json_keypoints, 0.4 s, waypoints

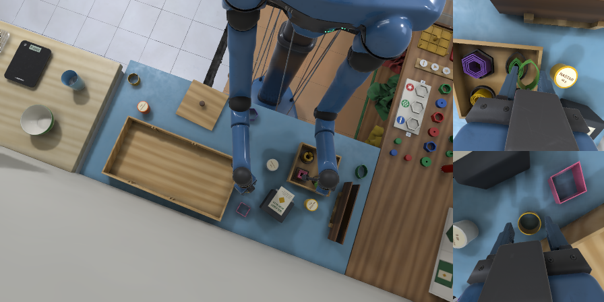R 600 29 56, 12 23 -97, 89 -45 0, 63. L 474 358 84, 3 25 -97, 99 -10 1, 41. Base. Camera 655 -63 1371, -14 -5 -99, -35 94 0
{"right": {"points": [585.9, 1.6, 172.0, 562.8, 47.9, 56.1, 637.1, 10.6, 56.2]}, "left": {"points": [470.7, 327.3, 199.6, 504.9, 354.7, 83.8, 443.9, 361.0, 83.4]}, "base": [0.0, 0.0, 0.000]}

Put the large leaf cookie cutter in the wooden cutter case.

{"right": {"points": [586.3, 1.7, 171.8, 563.2, 48.0, 55.8, 637.4, 10.7, 55.9]}, "left": {"points": [446.6, 328.5, 193.6, 472.9, 358.6, 77.6, 421.3, 359.3, 77.5]}, "base": [0.0, -0.1, 0.000]}
